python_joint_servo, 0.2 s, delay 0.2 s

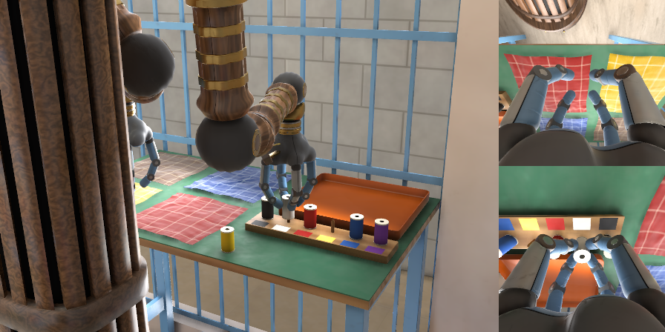R joints -43 1 29 95 -1 -96 -32, 531 -129 59, 0 0 -100, 70 71 0, 26, tips 0 -23 178, 24 -1 178, 1 22 178, -22 0 178. L joints -90 47 136 120 -30 -84 -97, 370 249 94, 0 0 -100, -72 70 0, 47, tips 0 33 178, 33 0 179, 0 -33 179, -34 0 179. Torso joints 628. Base. Camera -643 -750 618, 80 50 -33, 52 -85 -2
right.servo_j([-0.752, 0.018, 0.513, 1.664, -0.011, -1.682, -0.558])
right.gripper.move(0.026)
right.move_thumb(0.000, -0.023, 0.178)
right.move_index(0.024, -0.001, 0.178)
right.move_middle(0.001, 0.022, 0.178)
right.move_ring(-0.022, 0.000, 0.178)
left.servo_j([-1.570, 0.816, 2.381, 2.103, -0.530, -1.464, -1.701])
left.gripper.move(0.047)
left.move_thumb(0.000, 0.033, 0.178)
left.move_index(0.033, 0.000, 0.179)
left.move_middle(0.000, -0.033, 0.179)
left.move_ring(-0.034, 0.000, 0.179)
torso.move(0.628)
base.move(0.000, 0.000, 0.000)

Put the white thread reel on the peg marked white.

right.servo_j([-0.749, 0.019, 0.510, 1.628, -0.011, -1.645, -0.558])
right.gripper.move(0.011)
right.move_thumb(0.000, -0.012, 0.172)
right.move_index(0.007, -0.001, 0.168)
right.move_middle(0.001, 0.006, 0.170)
right.move_ring(-0.006, 0.000, 0.169)
left.move_thumb(0.000, 0.034, 0.178)
left.move_ring(-0.033, 0.000, 0.179)
